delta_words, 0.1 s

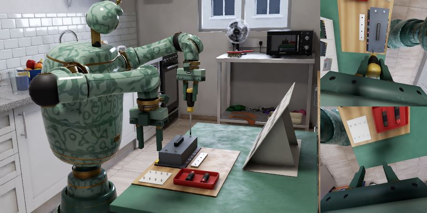R -43 393 1094, 1 100 1, 92 0 -38, 50. L 113 335 1498, -6 100 -8, -86 -1 51, 29. Base. Camera 568, -1 24 97, 100 3 0

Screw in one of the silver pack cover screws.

R right 0 L right 3 up 1 ccw 29 tipleft 1 close 10 B500500500
